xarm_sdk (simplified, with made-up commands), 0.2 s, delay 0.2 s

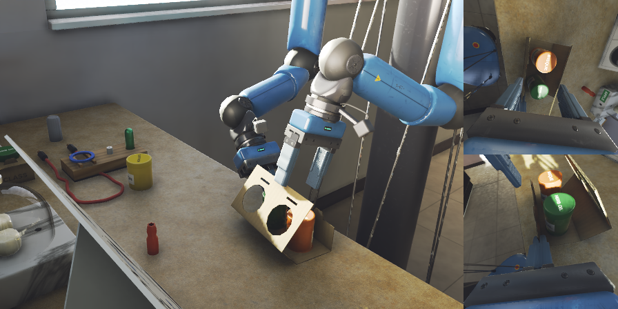R 406 68 20, 8 78 -62, 100 -9 0, 0. L 433 151 113, 31 -3 -95, 95 -8 31, 70. Base. Camera 961 672 499, -53 -74 -42, -82 58 2
right.set_servo_cartesian([406.0, 68.5, 20.2, 179.9, -51.8, 84.7])
right.set_gripper_position(4)
left.set_servo_cartesian([433.3, 151.3, 113.0, 161.7, 0.2, 85.0])
left.set_gripper_position(635)
base.move(0.0, 0.0, 0.0)

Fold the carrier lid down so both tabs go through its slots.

right.set_servo_cartesian([406.0, 68.7, 19.0, 180.1, -51.9, 84.5])
right.set_gripper_position(0)
left.set_servo_cartesian([409.7, 153.5, 110.5, 171.1, 0.2, 85.1])
left.set_gripper_position(633)
base.move(-0.1, -0.1, 0.0)
